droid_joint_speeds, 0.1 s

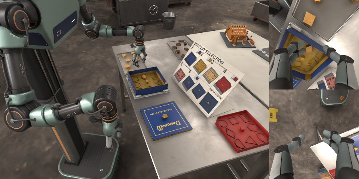R joints -1 27 113 29 -110 -79, 402 -341 185, 0 0 -100, 0 100 0, 50, tips 0 -34 145, 12 33 146, -12 33 146. L joints -5 27 101 27 -94 -118, 396 370 105, 1 0 -100, 55 84 0, 48, tips 0 33 145, 12 -32 146, -12 -32 146. Torso joints 936. Base. Camera 584 -742 822, -16 74 -65, 98 18 -4

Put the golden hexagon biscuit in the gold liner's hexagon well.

[0.01, 0.00, -0.02, 0.00, 0.00, -0.01, 0.61, 0.000, 0.000, 0.000, 0.000, 0.000, 0.000, 0.000, 0.000, 0.000, -0.60, 0.90, 0.07, 0.77, 0.65, 0.03, 0.61, 0.000, 0.000, 0.000, 0.000, 0.000, 0.000, 0.000, 0.000, 0.000, 0.000, 0.000, 0.000, 0.00]
